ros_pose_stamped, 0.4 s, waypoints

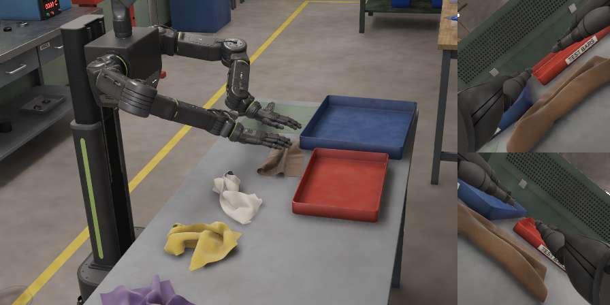R 614 -180 865, 38 14 -91, 92 8 40, 25, tips 46 87 62, 22 122 80, 3 129 86, -15 121 82, -34 105 70. L 615 -50 864, 38 -14 -91, -91 9 -39, 25, tips 46 -87 62, 23 -120 81, 4 -129 86, -14 -122 82, -34 -103 72. Base. Camera 1103 -1980 1757, -30 86 -43, 95 30 -5
right_pose: {position: {x: 0.6136, y: -0.1799, z: 0.8647}, orientation: {x: 0.654, y: 0.727, z: 0.184, w: 0.098}}
right_gripper: {position: 0.0253}
right_thumb: {thumb_x: 0.0464, thumb_y: 0.0873, thumb_z: 0.0621}
right_index: {index_x: 0.0222, index_y: 0.1218, index_z: 0.0801}
right_middle: {middle_x: 0.0033, middle_y: 0.1286, middle_z: 0.0855}
right_ring: {ring_x: -0.0147, ring_y: 0.1213, ring_z: 0.0815}
right_little: {little_x: -0.0338, little_y: 0.1045, little_z: 0.0702}
left_pose: {position: {x: 0.6152, y: -0.0498, z: 0.8643}, orientation: {x: -0.650, y: 0.731, z: -0.184, w: 0.097}}
left_gripper: {position: 0.0247}
left_thumb: {thumb_x: 0.0462, thumb_y: -0.0873, thumb_z: 0.0624}
left_index: {index_x: 0.0225, index_y: -0.1205, index_z: 0.0811}
left_middle: {middle_x: 0.0039, middle_y: -0.1286, middle_z: 0.0856}
left_ring: {ring_x: -0.0145, ring_y: -0.1216, ring_z: 0.0820}
left_little: {little_x: -0.0337, little_y: -0.1029, little_z: 0.0717}
base: {forward: 0.0000, left: 0.0000, turn_left: 0.000}

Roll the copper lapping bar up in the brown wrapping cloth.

right_pose: {position: {x: 0.6112, y: -0.1812, z: 0.8919}, orientation: {x: 0.703, y: 0.691, z: 0.148, w: 0.076}}
right_index: {index_x: 0.0222, index_y: 0.1221, index_z: 0.0801}
right_little: {little_x: -0.0338, little_y: 0.1042, little_z: 0.0708}
left_pose: {position: {x: 0.6124, y: -0.0236, z: 0.8913}, orientation: {x: -0.701, y: 0.694, z: -0.148, w: 0.075}}
left_gripper: {position: 0.0248}
left_thumb: {thumb_x: 0.0461, thumb_y: -0.0873, thumb_z: 0.0629}
left_index: {index_x: 0.0224, index_y: -0.1199, index_z: 0.0818}
left_middle: {middle_x: 0.0038, middle_y: -0.1281, middle_z: 0.0860}
left_ring: {ring_x: -0.0144, ring_y: -0.1217, ring_z: 0.0818}
left_little: {little_x: -0.0337, little_y: -0.1024, little_z: 0.0722}
base: {forward: -0.0001, left: 0.0001, turn_left: 0.000}
